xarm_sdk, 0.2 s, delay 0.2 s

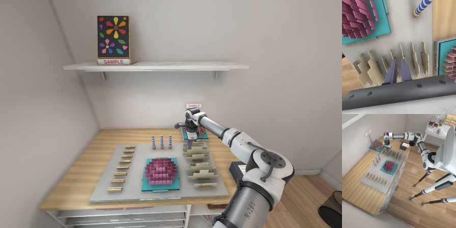R 790 -139 131, 0 0 -100, 100 0 0, 12. Base. Camera 261 -3 654, 87 -3 -49, -4 -100 0
arm.set_servo_cartesian([789.8, -139.5, 131.3, 179.8, -0.2, 90.1])
arm.set_gripper_position(95)
base.move(0.0, 0.0, 0.0)

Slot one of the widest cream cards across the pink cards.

arm.set_servo_cartesian([802.6, -195.0, 119.2, 179.8, 0.0, 90.1])
base.move(0.1, 0.1, 0.0)
